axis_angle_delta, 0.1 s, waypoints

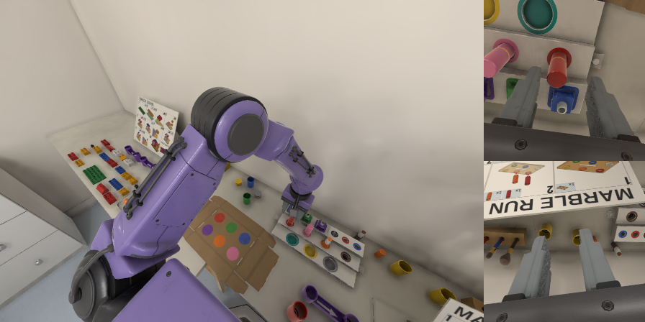R 417 -339 319, 0 1 -100, -18 98 1, 33. L 498 78 93, 0 -1 -100, 5 100 -1, 49. Base. Head 35 42. Camera 118 47 656, 61 43 -67, 57 -82 0

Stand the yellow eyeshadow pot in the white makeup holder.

right position: 0.1 0.0 0.0; rotation: 0.50 0.21 -0.84 0.1
left position: 1.4 7.8 1.1; rotation: 0.00 0.00 -1.00 7.5
base: 0.0 0.0 -0.1
head: -0.2 0.0
